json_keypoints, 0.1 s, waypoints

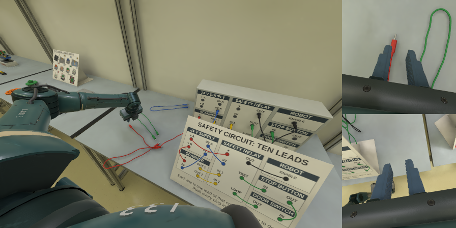R 337 -417 361, 42 0 -91, 1 -100 1, 22. L 495 501 79, 18 45 -88, 93 -37 1, 25. Base. Head 26 40. Camera 105 38 583, 69 34 -64, 44 -90 0
{"right": {"points": [286.0, -416.7, 469.7, 336.5, -395.7, 360.8, 336.9, -438.0, 361.1]}, "left": {"points": [472.7, 446.9, 184.4, 515.3, 492.3, 79.4, 473.8, 508.7, 79.2]}, "base": [0.0, 0.0, 0.000], "head": [0.458, 0.699]}

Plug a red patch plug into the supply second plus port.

{"right": {"points": [286.6, -416.9, 469.5, 337.1, -395.9, 360.6, 337.5, -438.1, 360.9]}, "left": {"points": [471.4, 450.3, 171.4, 514.8, 495.3, 66.5, 473.4, 512.0, 66.0]}, "base": [0.0, 0.2, 0.000], "head": [0.457, 0.699]}
